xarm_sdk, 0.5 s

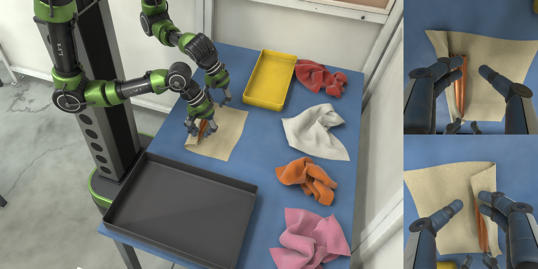R 397 -124 49, 0 0 -100, -100 0 0, 22, tips 0 -20 145, 12 19 146, -12 19 146. L 395 38 49, -1 0 -100, 100 0 -1, 23, tips 0 21 145, 12 -19 147, -12 -20 147. Base. Camera 672 -813 892, -24 61 -75, 93 37 0
right.set_servo_cartesian([397.2, -123.9, 48.8, 179.7, 0.2, -90.1])
right.set_gripper_position(151)
right.move_thumb(0.0, -20.3, 145.3)
right.move_index(11.5, 19.2, 146.3)
right.move_middle(-11.5, 19.1, 146.4)
left.set_servo_cartesian([395.3, 37.8, 48.7, -179.7, 0.1, 89.8])
left.set_gripper_position(155)
left.move_thumb(0.0, 20.7, 145.4)
left.move_index(11.5, -19.2, 146.7)
left.move_middle(-11.5, -19.7, 146.8)
base.move(0.0, 0.0, 0.0)

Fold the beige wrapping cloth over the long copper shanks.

right.set_servo_cartesian([400.6, -123.7, 48.0, 179.8, 0.2, -90.1])
right.set_gripper_position(150)
right.move_thumb(0.0, -20.1, 145.3)
right.move_index(11.5, 19.6, 146.4)
right.move_middle(-11.5, 18.6, 146.5)
left.set_servo_cartesian([398.9, 39.0, 49.3, -179.7, 0.1, 89.9])
left.set_gripper_position(154)
left.move_thumb(0.0, 21.3, 145.6)
left.move_index(11.5, -18.9, 146.7)
left.move_middle(-11.5, -19.6, 146.9)
base.move(-0.1, -0.1, 0.0)
